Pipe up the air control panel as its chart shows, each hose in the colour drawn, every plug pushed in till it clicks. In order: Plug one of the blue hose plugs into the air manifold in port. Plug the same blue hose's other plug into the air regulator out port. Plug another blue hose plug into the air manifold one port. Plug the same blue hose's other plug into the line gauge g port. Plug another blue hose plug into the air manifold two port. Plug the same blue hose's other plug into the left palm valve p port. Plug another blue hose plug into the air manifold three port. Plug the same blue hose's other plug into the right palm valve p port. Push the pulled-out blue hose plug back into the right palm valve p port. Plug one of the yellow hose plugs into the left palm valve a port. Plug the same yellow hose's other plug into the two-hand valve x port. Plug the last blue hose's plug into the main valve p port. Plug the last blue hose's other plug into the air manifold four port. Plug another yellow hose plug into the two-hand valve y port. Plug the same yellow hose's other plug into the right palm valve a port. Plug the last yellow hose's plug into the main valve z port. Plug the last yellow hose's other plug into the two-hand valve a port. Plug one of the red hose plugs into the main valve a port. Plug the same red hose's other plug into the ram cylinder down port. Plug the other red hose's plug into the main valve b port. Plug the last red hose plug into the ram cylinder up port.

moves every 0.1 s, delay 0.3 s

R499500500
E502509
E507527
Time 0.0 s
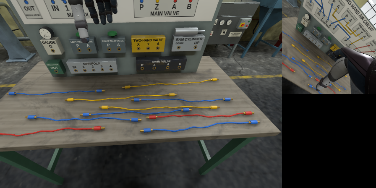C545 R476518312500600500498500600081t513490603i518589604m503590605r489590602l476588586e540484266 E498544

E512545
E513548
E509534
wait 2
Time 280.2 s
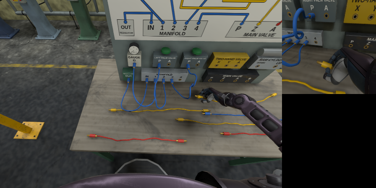C556 R577643338438578506519508598004t514526590i516548592m505538553r492535547l482535543e604587251 E502556

R481464466491493509500t505525484
R474465471491493509500
R468466476491493509500
R462468482492492509500
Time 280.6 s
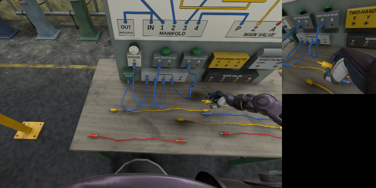C556 R574628322430571492508520598003t513527590i516548592m505538553r492536547l482535543e612570242 E502556

R461471488492493508500
R473481494495495505500
R488492498
hold
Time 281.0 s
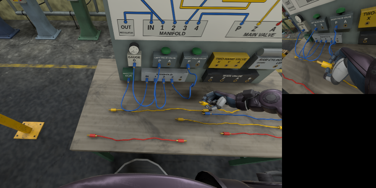C556 R561615312424560477496531595003t514527590i516548592m505538553r492536547l482535543e614558241 E502556

R499500500500500501500t504521487i505480486r499501500
R499500500t503517491i503484490m500501499r499501499l500501499
Rt502513494i502488493
hold
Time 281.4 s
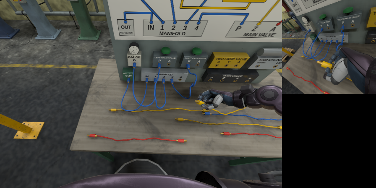C556 R556611311422557473492534594003t514527590i516548592m505538553r492536547l482535543e614559241 E502556

Ri502487492
hold
hold
hold
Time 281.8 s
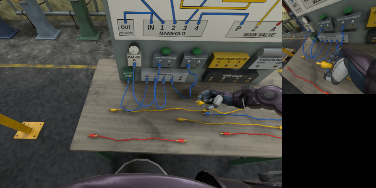C556 R556611311422557473492534594004t513526591i518548592m505539552r491536546l481536542e614559241 E502556

R479490499497497503500
R459479498493495506500
R447473499492493508500
R446473499492493508500t503516492i503485491m500499501r500500501l500499501
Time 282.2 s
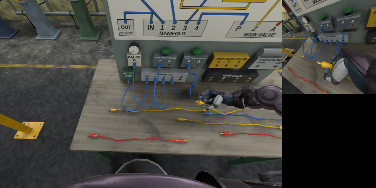C556 R556611311422556473492534594005t513526591i515548592m505539552r491536546l481536542e614559241 E502556

R446472499492493508500t504518490i504483489
R446472498492493508500t504521488i504481486
R447473498492493508500t505523486i505479484
R446473498492493508500t505525484i505478482
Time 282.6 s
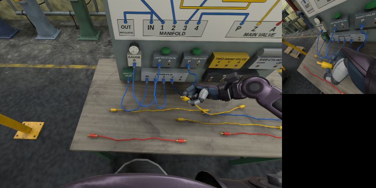C556 R536601310420544460479543588004t513526590i515548592m505538552r491536546l481535542e611571247 E502556

R446472498491493508500t505526483i505477481
R447472498491494508500
R447472498492494509500
R447472498492494509500
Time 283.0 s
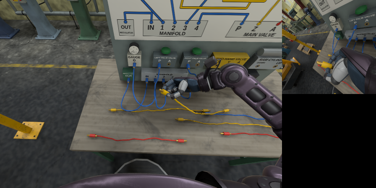C556 R514589309420530448466549580004t513527590i516548592m505538553r491536547l481535543e603583262 E502556

R447471498492493509500
R448470498492493508500
R449469497492494508500
R450468497492494508500
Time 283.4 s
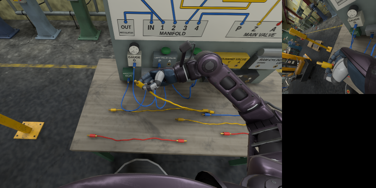C556 R494577308423514438453553570003t512527590i516548592m505538553r491536547l481535543e589589279 E502556

R450467497492494509500
R450466497492493508500
R450465497492493508500
R450465497492494508500
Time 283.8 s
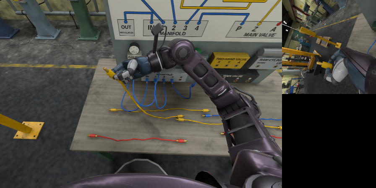C556 R474564307429498430441555559003t512527590i516548592m505538553r491536547l481535543e572589294 E502556

R451466497492494508500
R451465497492494508500
R451465497492494509500e450483509
R451465497492494509500e456476508
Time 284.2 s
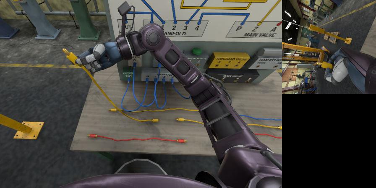C556 R455550306437483424429553546003t512527590i516548592m505538553r491536547l481535543e552586304 E502556

R452465497491494508500e459469507
R455467498492495508500e462467505
R470479499495497505500e475478502
Re491491501
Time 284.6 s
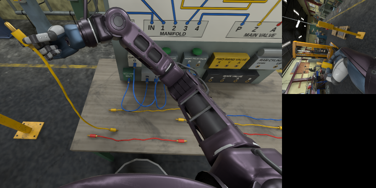C556 R436536305448467421419549533003t512527590i516548592m505538553r491536547l481535543e532579308 E502556

R499498500t507523484i505478483
Rt506519489i504482488m500501499r500500499
Rt505515492i503486491r500501499l500501499
Rt504513494i503488493
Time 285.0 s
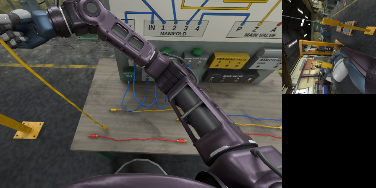C556 R426528305453460421415546526003t512527590i516548592m505538553r491536547l481535543e521570309 E502556

Rl501500500
Rt502513494r500499500
R501500498
hold
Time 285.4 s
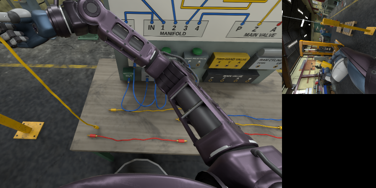C556 R426528305453460422415546527005t515526591i515548592m505539552r491537546l481536542e521570309 E502556

hold
hold
hold
B502504500
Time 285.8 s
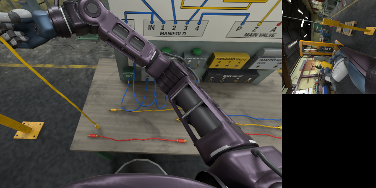C556 R426528305453460422415546527005t515526590i515548592m505539552r491536546l482535542e521570309 E502556

B506515499
B511526498
B513530498
B510523499
